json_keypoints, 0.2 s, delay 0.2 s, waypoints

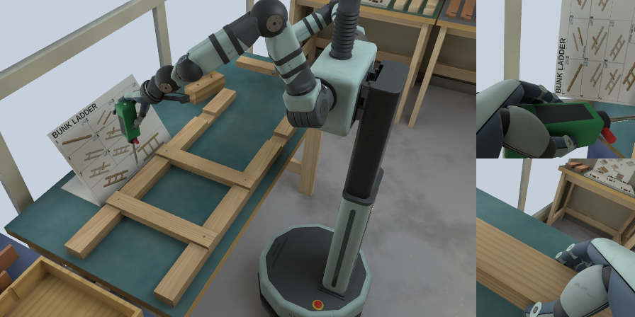R 438 -472 85, 50 1 -86, 1 -100 0, 52, tips 13 7 105, 17 71 105, 3 72 105, -11 72 102. L 507 453 379, 21 44 -87, -94 35 -5, 36, tips 10 -20 104, 21 -69 106, 4 -69 107, -12 -93 101. Base. Camera -197 1168 1102, 34 -66 -67, -89 -45 0
{"right": {"points": [378.2, -472.7, 189.1, 438.0, -436.0, 85.4, 438.9, -507.9, 85.3], "thumb": [13.0, 6.8, 104.8], "index": [16.9, 71.2, 105.3], "middle": [3.0, 71.5, 105.2], "ring": [-10.5, 71.5, 102.1]}, "left": {"points": [481.4, 399.8, 483.5, 480.8, 462.7, 377.6, 532.9, 443.1, 380.4], "thumb": [10.2, -20.3, 104.5], "index": [21.0, -68.5, 106.1], "middle": [3.6, -68.9, 106.6], "ring": [-11.8, -93.5, 100.6]}, "base": [0.0, 0.0, 0.000]}

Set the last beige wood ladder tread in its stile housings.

{"right": {"points": [378.8, -470.4, 192.3, 437.4, -441.1, 87.8, 438.0, -498.1, 87.7], "thumb": [14.0, 41.2, 96.9], "index": [17.6, 52.0, 102.5], "middle": [3.1, 60.4, 103.2], "ring": [-9.9, 65.8, 101.5]}, "left": {"points": [480.0, 404.4, 484.1, 486.9, 463.1, 377.7, 525.0, 448.5, 379.9], "thumb": [13.3, -57.4, 87.6], "index": [19.1, -50.1, 103.1], "middle": [4.1, -55.3, 103.5], "ring": [-11.4, -92.5, 101.0]}, "base": [-6.2, 37.1, 0.000]}
